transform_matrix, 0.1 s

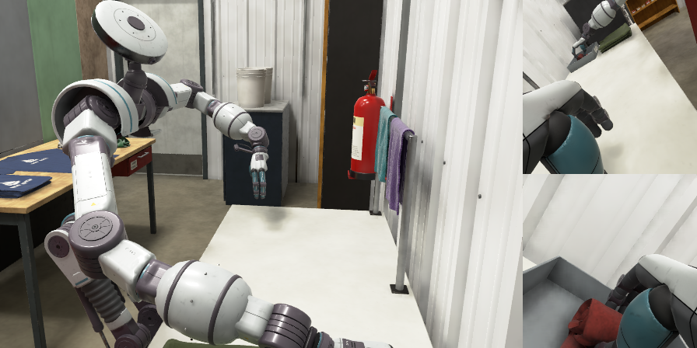R 878 -693 850, 46 1 -89, 89 1 46, 43, tips 22 25 153, 30 88 154, 6 88 154. L 455 355 924, 4 -17 -98, -26 95 -17, 76, tips 21 -10 153, 30 -106 155, 6 -106 154. Base. Camera 739 -1475 1502, -14 96 -26, 99 15 0
right matrix: -0.013 0.888 0.459 0.878 1.000 0.012 0.006 -0.693 0.000 0.459 -0.889 0.850; gripper: 0.043; thumb: 0.022 0.025 0.153; index: 0.030 0.088 0.154; middle: 0.006 0.088 0.154
left matrix: -0.964 -0.262 0.041 0.455 -0.266 0.949 -0.169 0.355 0.006 -0.174 -0.985 0.924; gripper: 0.076; thumb: 0.021 -0.010 0.153; index: 0.030 -0.106 0.155; middle: 0.006 -0.106 0.154
base: 0.000 0.000 0.000

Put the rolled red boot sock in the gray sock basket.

right matrix: -0.014 0.889 0.459 0.878 1.000 0.013 0.005 -0.693 -0.001 0.459 -0.889 0.850; gripper: 0.052; thumb: 0.022 0.021 0.153; index: 0.030 0.094 0.154; middle: 0.006 0.094 0.154
left matrix: -0.964 -0.263 0.041 0.455 -0.266 0.949 -0.169 0.355 0.006 -0.174 -0.985 0.923; index: 0.030 -0.107 0.155
